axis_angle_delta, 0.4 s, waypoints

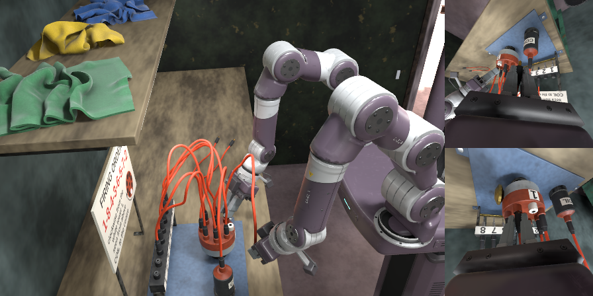R 469 -51 975, 52 30 -80, -50 87 0, 14. L 399 172 1056, 40 -45 -80, 76 65 1, 13. Base. Camera 460 801 1831, 1 -81 -58, -100 3 -6

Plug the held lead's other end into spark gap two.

right position: -0.1 0.0 -2.0; rotation: -0.42 0.91 0.00 2.0; gripper: 0.0
left position: 0.1 0.0 0.0; rotation: -0.51 0.86 0.02 0.2; gripper: 0.0
base: 0.0 0.0 0.0
